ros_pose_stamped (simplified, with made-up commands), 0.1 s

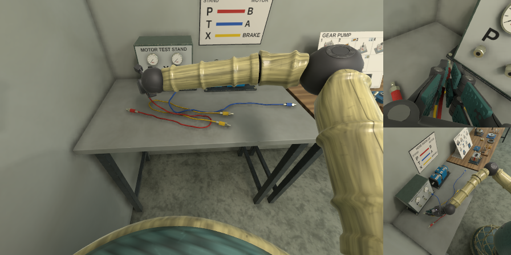R 693 422 949, 59 61 -53, 72 -70 -1, 9. Camera 129 23 1322, 69 20 -70, 29 -96 0
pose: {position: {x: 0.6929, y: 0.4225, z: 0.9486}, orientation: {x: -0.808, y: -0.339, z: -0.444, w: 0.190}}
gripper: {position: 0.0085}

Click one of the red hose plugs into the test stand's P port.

pose: {position: {x: 0.6940, y: 0.4122, z: 0.9574}, orientation: {x: -0.836, y: -0.266, z: -0.459, w: 0.145}}
gripper: {position: 0.0001}
